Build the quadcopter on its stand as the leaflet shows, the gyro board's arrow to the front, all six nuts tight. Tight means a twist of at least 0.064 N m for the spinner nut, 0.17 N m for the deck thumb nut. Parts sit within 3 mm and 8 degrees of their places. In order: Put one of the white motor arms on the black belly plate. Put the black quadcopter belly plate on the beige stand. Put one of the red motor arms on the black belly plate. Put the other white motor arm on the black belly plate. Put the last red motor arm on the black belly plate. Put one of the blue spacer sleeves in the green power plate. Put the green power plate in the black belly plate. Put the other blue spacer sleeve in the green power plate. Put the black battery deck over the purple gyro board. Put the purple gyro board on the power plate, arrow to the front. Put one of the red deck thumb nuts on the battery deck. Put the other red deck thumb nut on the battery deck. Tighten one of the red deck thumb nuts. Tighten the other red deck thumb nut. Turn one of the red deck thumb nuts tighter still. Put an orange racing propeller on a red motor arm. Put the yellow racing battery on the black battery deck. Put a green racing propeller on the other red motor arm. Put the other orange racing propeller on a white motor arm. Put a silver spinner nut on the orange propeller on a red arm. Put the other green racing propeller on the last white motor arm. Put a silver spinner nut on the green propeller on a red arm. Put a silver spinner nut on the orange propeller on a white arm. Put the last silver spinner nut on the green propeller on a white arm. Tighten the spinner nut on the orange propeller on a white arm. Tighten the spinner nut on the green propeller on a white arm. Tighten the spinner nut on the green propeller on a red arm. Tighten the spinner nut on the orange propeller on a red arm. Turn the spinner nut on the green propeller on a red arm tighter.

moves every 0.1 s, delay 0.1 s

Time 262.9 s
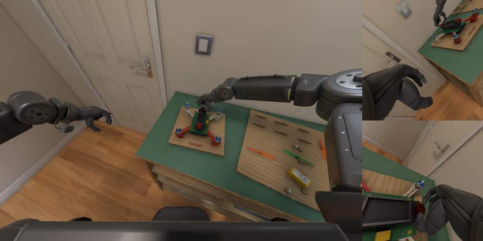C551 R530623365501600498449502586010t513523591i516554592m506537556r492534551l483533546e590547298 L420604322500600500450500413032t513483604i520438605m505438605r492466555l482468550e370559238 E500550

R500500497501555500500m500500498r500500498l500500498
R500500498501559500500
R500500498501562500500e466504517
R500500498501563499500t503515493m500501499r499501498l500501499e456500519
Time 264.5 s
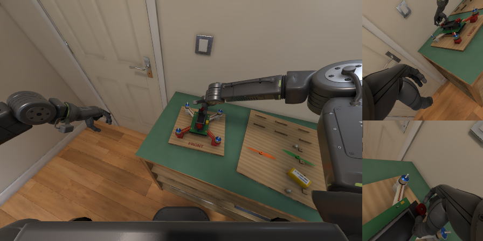C551 R529623365501600498479502598020t513517591i514561591m506537559r492534552l482533547e587546299 L420604322500600500450500413032t513483604i520438605m505438605r492466555l482468550e370559238 E500550

R501499501501447501500r500500502l500500503
R501498502501449502500
R501498502501450502500r500500502
R501498501501447502500
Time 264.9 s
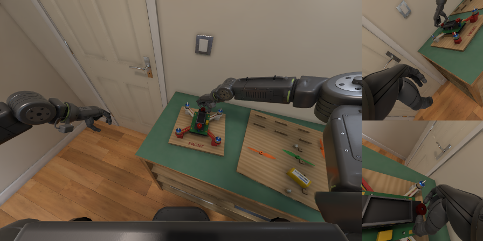C551 R529623365502600499421503561018t513518591i514561591m506537562r492534555l482532550e592553298 L420604322500600500450500413032t513483604i520438605m505438605r492466555l482468550e370559238 E500550

R500499499500442502500e482539511
R499499499500438502500
R498499498500439502500
R498499497500455502500
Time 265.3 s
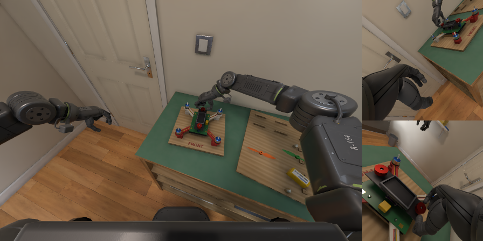C551 R529623366501600500400501502018t513518591i514561591m506537562r491534555l482532550e583565302 L420604322500600500450500413032t513483604i520438605m505438605r492466555l482468550e369559238 E500550

hold
R500499498500491500500
hold
hold
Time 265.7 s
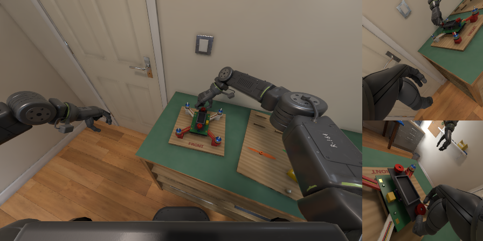C551 R529623365500600500402500481018t513518591i514561591m506537562r491534555l482532550e577567304 L420604322500600500450500413032t513483604i520438605m505438605r492466555l482468550e370559238 E500550

hold
hold
hold
R501500498500501500500t501505500i501495500
R501500498500502500500
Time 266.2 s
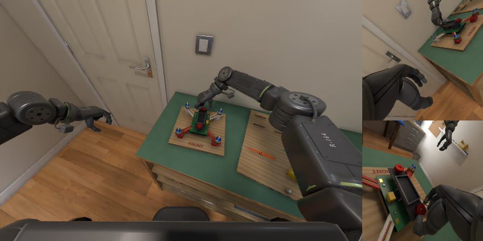C551 R529623365500600500402500481017t513519591i514560591m506537562r491534555l482532550e577567304 L420604322500600500450500413032t513483604i520438605m505438605r492466555l482468550e370559238 E500550

hold
R501499499500502500500i500495501
Rt500497500
R501499499501505500500t500502498i500496498r500500499
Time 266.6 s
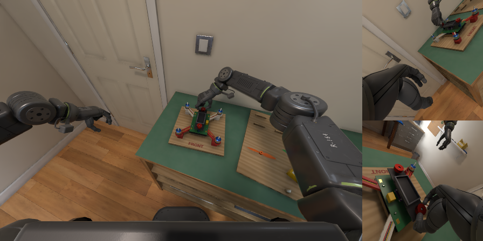C551 R529623365501600500401500483011t514522591i514556592m506537562r491534555l482532550e578567304 L420604322500600500450500413032t513483604i520438605m505438605r492466555l482468550e370559238 E500550

R502500499501522500500t501509496i502491494m500500497r500500497l500500498e523493491
R503500499500542500500t502514494i503487492l501500498
R503500499500556500500t501512495i502489494
R503500498500560501500t502515494i502486494m500500497r500500498l501501498e531467485 Le500500502
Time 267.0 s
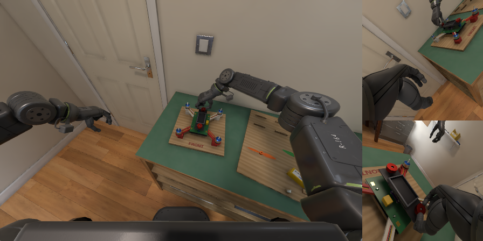C551 R529623365502600500401502514010t514523590i516554591m506537559r491534553l482533548e588563300 L420604322500600500450500413032t513483604i520438605m505438605r492466555l482468550e370559238 E500550

R502500498501556502500r500500498
R502500498501551502500m500500497r500500498l500500498
R501501497500547501500m500500497r500500498l500500498e492460500
R501501497500547501500e493483502
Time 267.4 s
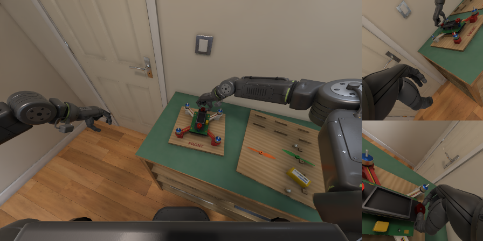C550 R530623366501600499436501577010t514523590i515554591m506537556r492534550l482533546e590548298 L420604322500600500450500413032t513483604i520438605m505438605r492466555l482468550e370559239 E500550

R501501497500550501500m500500498r500501498l500500498
R501501498501555500500
R501501498501559500500
R500501498501561500500m500501499r500501498l500501499e468505516
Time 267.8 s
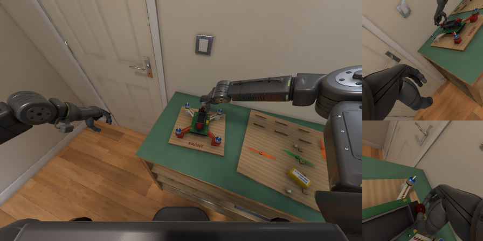C551 R530623365500600498495502600010t514523591i515554591m506537554r492535549l482533544e587548300 L420604322500600500450500413032t513483604i520438605m505438605r492466555l482468550e370559238 E500550

R500501498501563500500e458501518
R500501498500563499500e448495518
R500501498500562499500t502513494i502488494l500501500e440490516
R500501498500545499500t501505498i501494498e449488511
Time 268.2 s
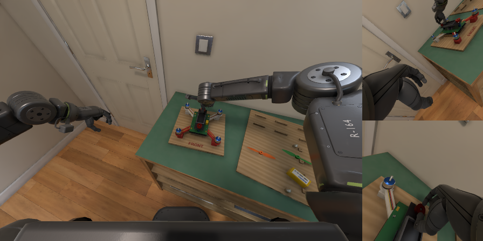C550 R530623365499600499557501582010t514523591i515554591m506538553r492536547l482534543e571546306 L420604322500600500450500413032t513483604i520438605m505438605r492466555l482468550e370559239 E500550

R500501499500523499500t500499500i500500501l500499500
R501501500500491499500i500501500l500499500
R501501500500464499500t501498500i500502500
R501501499499446500500t500497500i499503500e544503489
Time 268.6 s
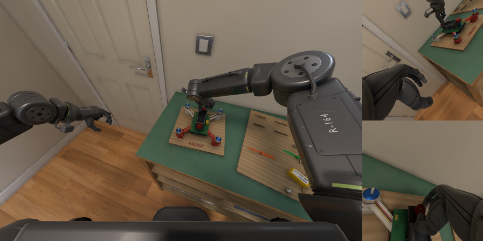C551 R530623365499600500572500570012t513522590i515555592m506538553r492536547l481534543e568543306 L420604322500600500450500413032t513483604i520438605m505438605r492466555l482468550e370559238 E500550

R502501499499439500500t499494501i499505500m500500501r500500501l501500501e554511485
R502500499500437500500t499495501i499505500m500499504r500500503l500500502
R502499499501437500500t501498500m500498506r500499503
R500498499501439501500i500501500m500499506r500498505l500499504e534510485
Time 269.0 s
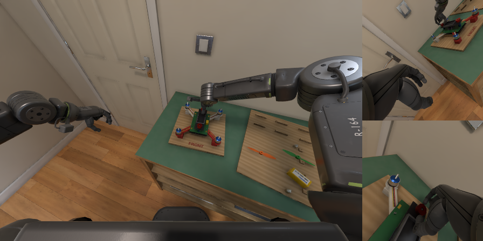C551 R529624365500600498509502600020t513517591i514560592m506537556r492535549l482534544e584546301 L420604322500600500450500413032t513483604i520438605m505438605r492466555l482468550e370559238 E500550

R500498499500442501500t501501499m500500505r500499504l501500503
R501498501501446501500l501500502
R501498502501449501500r500500502l500500501
R500498502501450502500r500500502l500500501
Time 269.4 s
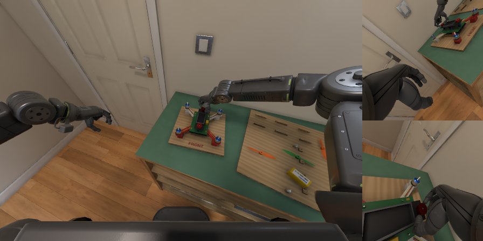C551 R529623365502600498444503583019t514517590i514561592m506537561r492534553l482533547e591549298 L420603322500600500450500413032t513483604i520438605m505438605r492466555l482468550e370559238 E500550

R500498501501446502500m500500501l500500501
R500499500500441502500l500500501e485541508
R500499499500438502500l500500501
R498499498500438502500
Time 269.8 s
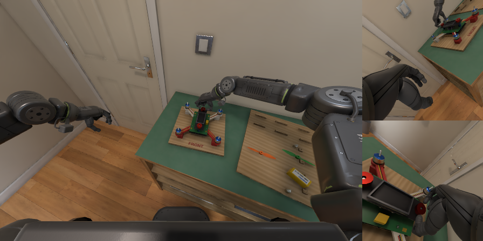C551 R529623366502600500403503522019t514517590i514561592m506537562r492534555l482533549e587563300 L420604322500600500450500413032t513483604i520438605m505438605r492466555l482468550e369559238 E500550

R498499497500453502500l501500501
R498499497500474502500
hold
hold
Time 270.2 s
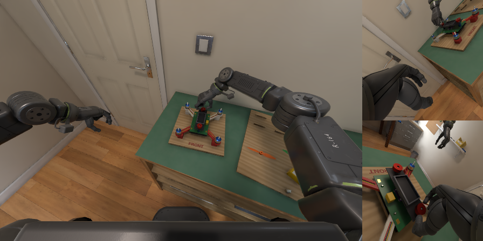C551 R529623365500600500402500482019t514517590i514561592m506537562r492534555l482533550e578567304 L420604322500600500450500413032t513483604i520438605m505438605r492466555l482468550e370559238 E500550

hold
hold
hold
Rt500504500i500495500
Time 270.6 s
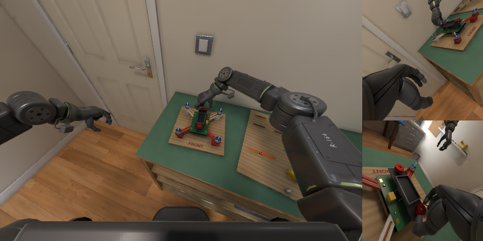C551 R529623365500600500402500481019t514517590i514561592m506537562r492534555l482533550e577567304 L420604322500600500450500413032t513483604i520438605m505438605r492466555l482468550e370559238 E500550

R501499499500501500500t500505500
R501499499500502500500i501495500
Ri501495500
R501500499500502500500t500498500i500497500
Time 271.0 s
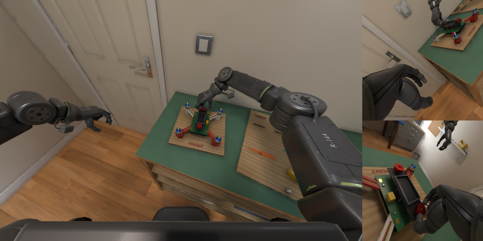C551 R529623365500600500402500483012t514521590i514556592m506537562r492534555l482533550e578567304 L420604322500600500450500413032t513483604i520438605m505438605r492466555l482468550e370559238 E500550

R501500499500505500500t501502499i501495498m500500499
R502500499500522499500t501508497i502491495m500500497r500500497l500500498e521493492
R503500499500542499500t501512496i502488494
R503499498500556500500t501513495i502488493m500500497e542475481
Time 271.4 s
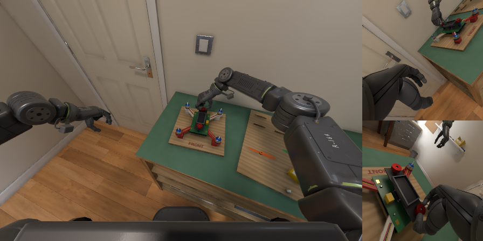C551 R529623365502600500400502498011t514522590i515554591m506537561r492534554l482533549e584565302 L420604322500600500450500413032t513483604i520438605m505438605r492466555l482468550e370559238 E500550

R503500498501560501500i502487493m500500497r500500498l500500498
R502500498501556502500r500500498e515457491
R501500498501551502500m500500497r500500498l501500498
R501500497500547502500t503512495r500500498l501501498e493462500
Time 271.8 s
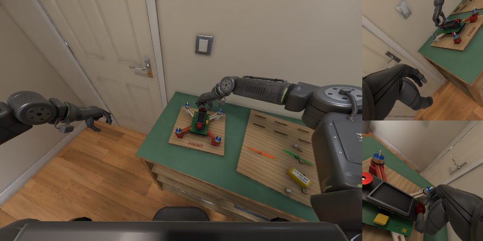C550 R529623366502600499421502562010t513523590i515554591m506537557r492534551l482533546e591551299 L420604322500600500450500413032t513483604i520438605m505438605r492466555l482468550e370559239 E500550

R501500497500548501500e495485501
R501500497501550501500m500500498r500500498l500500498
R501500498502555500500
R500500498502559500500
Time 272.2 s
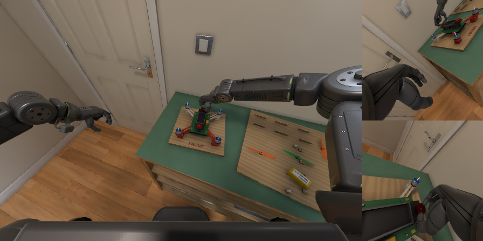C551 R530623365500600498477502597010t513523590i515555591m506537554r492534549l482534544e589547299 L420604322500600500450500413032t513483604i520438605m505438605r492466555l482468550e370559238 E500550

R500500498501562500500m500501498r499501499l500501499e466505517
R499500499501563500500e456501519
R499501498500563499500e447494518
R499501498500561499500t502510496i502489495r500501499e438487516
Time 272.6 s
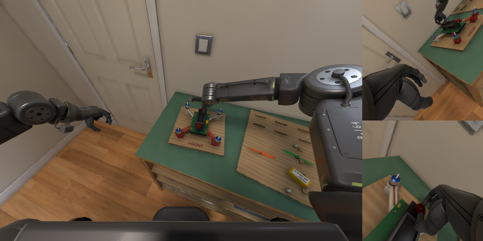C550 R530623365499600499541501591010t513523590i515554591m506538553r491535548l482534543e576548305 L420604322500600500450500413032t513483604i520438605m505438605r492466555l482468550e370559239 E500550

R500501499500545499500t501504498i501495498e449488511
Rt500499500i500500501r500499500
R501500500500492499500i500501500r500499501
R501501501500464499500t501497500i500502500
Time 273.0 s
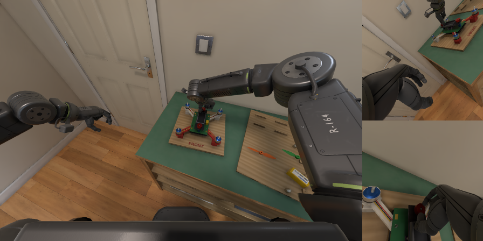C551 R530623365499600500578501563011t512523590i515555591m506538552r492535548l482535543e566544307 L420604322500600500450500413032t513483604i520438605m505438605r492466555l482468550e370559239 E500550

R501501500500446500500t500497500i499503500e544502489
R501501499500439500500t499495501i499505500e554511485
R501499499500436500500
R501498499501436500500t501498500m500499504r500500502l500499503
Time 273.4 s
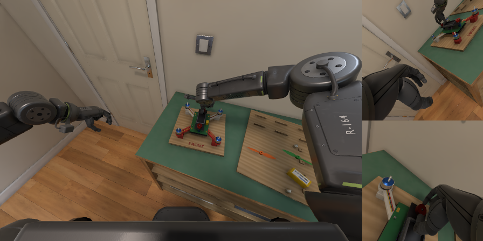C551 R530624365500600498528501596017t512518590i514559591m506538552r492534548l482535543e581545302 L420604322500600500450500413032t513483604i520438605m505438605r492466555l482468550e370559238 E500550

R501498499501439501500m500499506r500498502e534509485
R501499499500444501500m500499507r500500505
R501499501500447501500m500500505r500500504l500499504
R501498502501450501500m500500504r500500502
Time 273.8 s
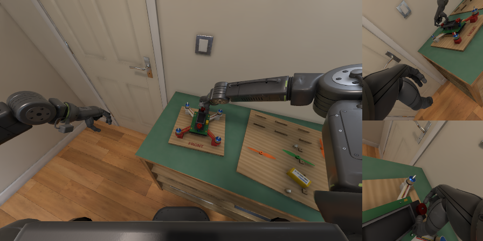C551 R529624364502600497451503587019t513517590i514561591m506536560r492534553l482533547e590547298 L420604322500600500450500413032t513483604i520438605m505438605r492466555l482468550e370559238 E500550

R500498502502450502500r500500502l500500503
R500498501501447502500r500500502
R500498500500442502500
R500499499500438502500e469534516
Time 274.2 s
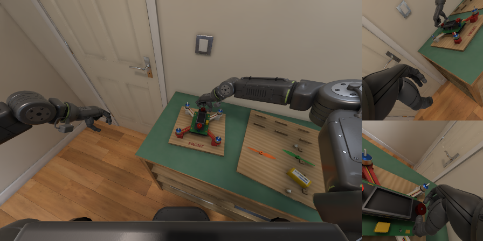C551 R529623365503600499413503550019t513517590i514561591m506536562r492533555l482533550e590560299 L420604322500600500450500413032t513483604i520438605m505438605r492466555l482468550e370559238 E500550

R499499498500437503500
R498499498500451503500
R498499497500472502500
hold
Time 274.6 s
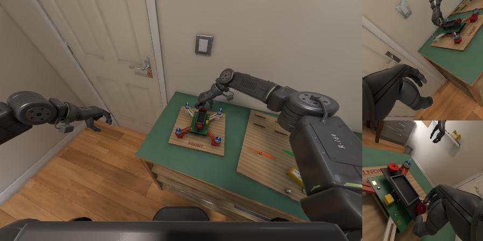C551 R529623365500600500401500486019t513517590i514561591m506536562r492534555l482533550e578567304 L420604322500600500450500413032t513483604i520438605m505438605r492466555l482468550e370559238 E500550

hold
hold
R501499499500501499500t500501500i500499500
Rt501505500i501495500
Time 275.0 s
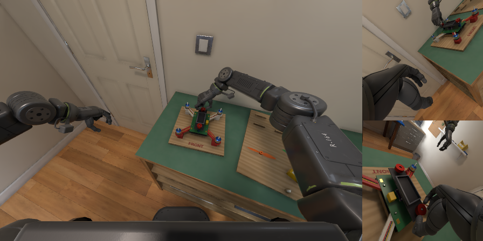C551 R529623365500600500402500481018t513517590i514560591m506536562r492534555l482533550e577567304 L420604322500600500450500413032t513483604i520438605m505438605r492466555l482468550e370559238 E500550

R501499499500502500500
R501499499500502500500t501504500i501495500
R501499499500502500500i500495500
R501499499500505500500t500499499i500498499
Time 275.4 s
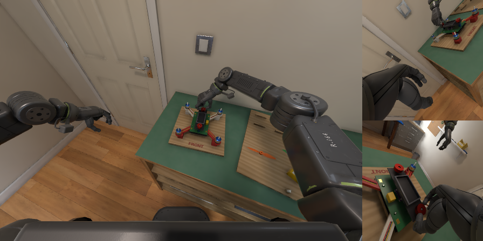C551 R529623365500600500401500483012t514522590i515556592m506536562r492534555l482533550e578567304 L420604322500600500450500413032t513483604i520438605m505438605r492466555l482468550e370559238 E500550

R502500499501522500500t500505498i501493497m500500498r500501499l501500499
R503500499501542500500t501512496i502488494m500500497r500500497l501500498e539487484
R503500499501557500500t501509497i502492496
R503500498500562501500t502510497i502490496m500500497r500500498l500500498
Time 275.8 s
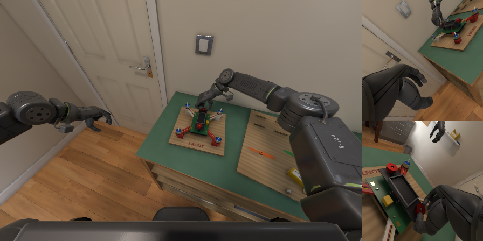C551 R529623366502600500401502514010t513522590i515554591m506537560r492534553l482533548e588563300 L420604322500600500450500413032t513483604i520438605m505438605r492466555l482468550e370559238 E500550

R502500497500558502500m500500497r500500498l500500498e514458492
R502500497500552502500t502510496i501489495r500500498e503459496
R501501496500549501500m500500498r500500498l500500498e498474499
R501501496500552501500e500499500
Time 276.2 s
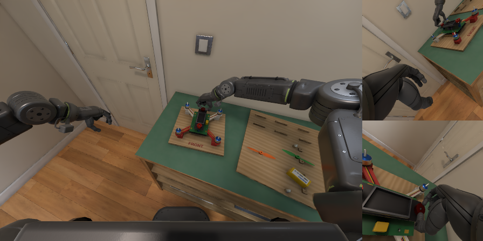C551 R530623365502600498438502578010t513523590i515554591m506537556r492534551l482533546e591550298 L420604322500600500450500413032t513483604i520438605m505438605r492466555l482468550e370559238 E500550

R501501497501556501500
R501501498502560500500t503510496i502488495m500501498r500501499l500501499
R500501498502562500500e473506515
R500501499502564500500e461501519
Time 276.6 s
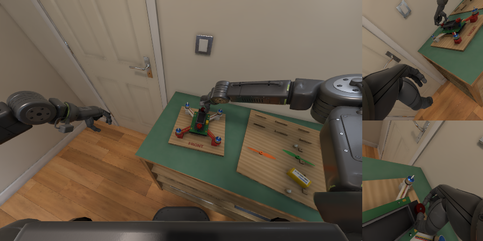C551 R530623365500600498493502600010t514523590i515555591m506537555r492534550l482534545e587552300 L420604322500600500450500413032t513483604i520438605m505438605r492466555l482468550e370559238 E500550

R499502498501564499500e449489520
R499502498500564499500r500501499e437479519
R499502499500559499500t501508497i501492497e433476515
R500501500501540499500t500502499i500497499r499500500
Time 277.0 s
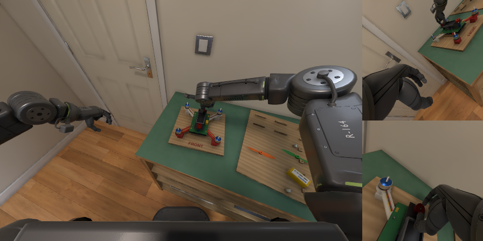C550 R530623365499600499564502577010t514523590i515554591m506538554r492535549l482534544e569546307 L420604322500600500450500413032t513483604i520438605m505438605r492466555l482468550e370559239 E500550

R500501500501515499500t500499500i500500501r500499501
R501501501500483499500t501498500i500501500e506492497
R502501500500457499500t501497500i500502500
R501501500500442500500t501497500i500503500e549505488
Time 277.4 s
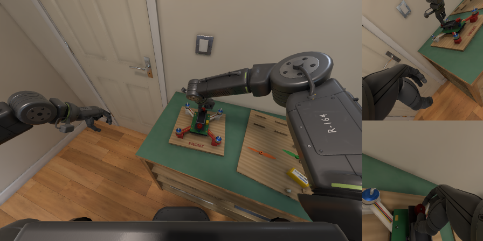C551 R530623365499600500572501570012t513522590i515555591m506538554r492534549l482534544e568543306 L420604322500600500450500413032t513483604i520438605m505438605r492466555l482468550e370559238 E500550

R502500499500437500500t500495501i499505500m500500502r500500501l500500501
R502499499500436500500t500496500m500499504r500500503l500499503
R502499499501436500500t500498500m500500505e543511483
R501499499500440501500m500500505r500500503l500500502
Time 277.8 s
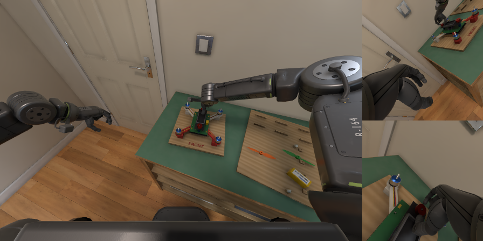C551 R529624365501600498506502600019t514517590i514560591m506537557r492534551l482534546e584545301 L420604322500600500450500413032t513483604i520438605m505438605r492466555l482468550e370559238 E500550

R501499500500444501500t500501500i500501500m500500504l500500501
R501499501501447501500r500500502l500500501
R501498502501449502500m499500502r500500502l501499502
R500498502501450502500l501499502
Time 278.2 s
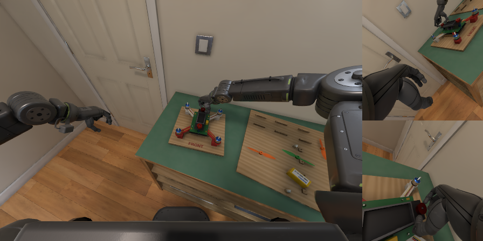C551 R530624365502600498442503581019t513518590i514561591m506537561r492534554l482533548e591549298 L420604322500600500450500413032t513483604i520438605m505438605r492466555l482468550e370559238 E500550

R500499500501446502500m500500501l500500501
R500499499501440502500l500500501
R500499498500437502500e465533518
R499499498500439502500
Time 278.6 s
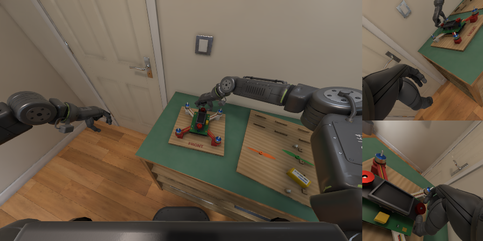C551 R529624365503600500404503529019t513518590i514561591m505537563r492534555l482533550e587564300 L420604322500600500450500413032t513483604i520438605m505438605r492466555l482468550e369559238 E500550

R498499498500457502500
R498499498500477502500
hold
hold
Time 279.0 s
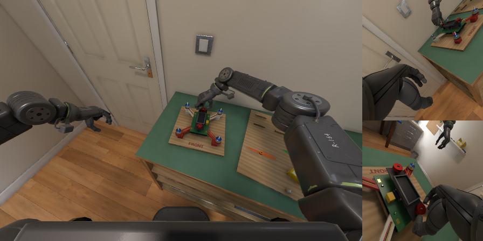C551 R529623365500600500402500482019t513518590i514561591m505537563r492534555l482533550e578567304 L420604322500600500450500413032t513483604i520438605m505438605r492466555l482468550e370559238 E500550

hold
R501500499500501499500t500503500i500497500
Rt501505500i501495500
R501499499500502499500
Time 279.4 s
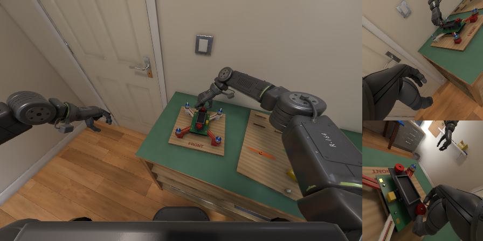C551 R529623365500600500402500482017t514519590i514560591m505537563r492534555l482533550e577567304 L420604322500600500450500413032t513483604i520438605m505438605r492466555l482468550e370559238 E500550

Ri501495500
R501499498500502500500i500495500
R501499498500505500500t500500499i500497499
R502500499500523500500t500506497i501493496m500500498r500500498l500500498
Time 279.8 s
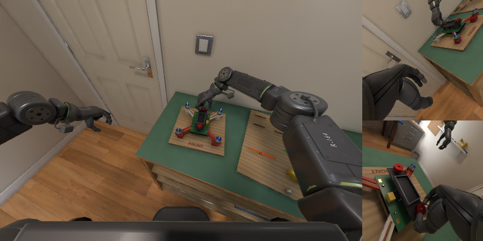C551 R529623365501600500401501484012t514522591i514555592m505537563r492534555l482533550e578566304 L420604322500600500450500413032t513483604i520438605m505438605r492466555l482468550e370559238 E500550

R503500499501543500500t501512495i502488493m500500497e539486484
R504500499501558500500t501509497i502492496r500500497l501500498
R503500498501563501500t502511496i502490496m500500497l501500498
R502500497501559502500i502489496r500500498e513455492
